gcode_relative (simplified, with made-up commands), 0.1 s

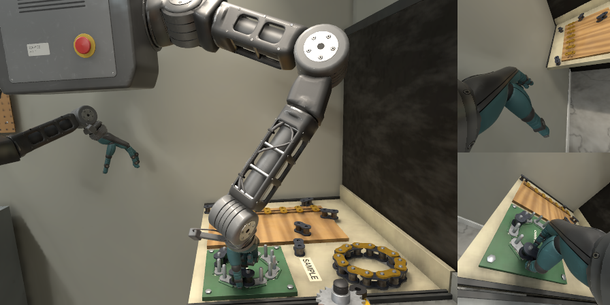R -44 -356 33, 5 -1 -100, 100 -9 5, 20, tips 15 22 124, 15 71 125, 6 43 71, -10 41 62. L 352 121 209, -1 -1 -100, -71 71 0, 96, tips 15 12 123, 21 -106 124, 4 -106 125, -13 -107 122. Base. Camera -713 -439 456, 97 14 -18, 14 -99 -5

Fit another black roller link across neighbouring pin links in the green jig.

T1 G91 G1 X0.6 Y-0.8 Z7.5 A0.0 B0.0 C0.0 S19.6
T1 M100 (middle) -0.5 0.1 1.6
